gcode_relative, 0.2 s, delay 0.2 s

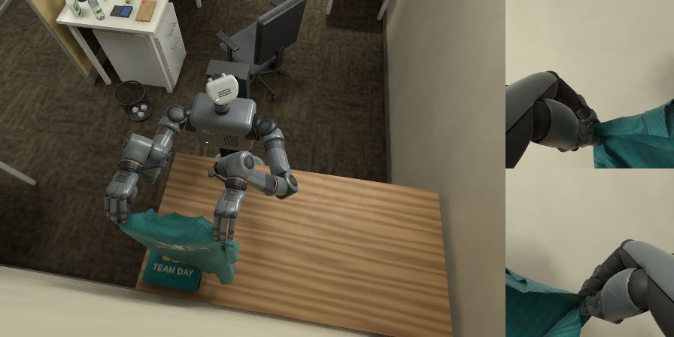R 647 -146 704, 79 0 -61, 61 0 79, 0, tips 14 41 124, 24 53 125, 6 56 127, -13 48 121. L 650 144 701, 80 -1 -60, -60 2 -80, 0, tips 16 -41 125, 24 -55 125, 6 -52 127, -13 -48 121. Base. Camera 811 265 1557, -41 -7 -91, -16 99 0

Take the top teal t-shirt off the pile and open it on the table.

T1 G91 G1 X-6.1 Y19.5 Z11.5 A-0.1 B-0.9 C0.0 S0.5
T2 G91 G1 X-4.9 Y19.2 Z10.9 A-0.2 B-0.5 C0.0 S0.0
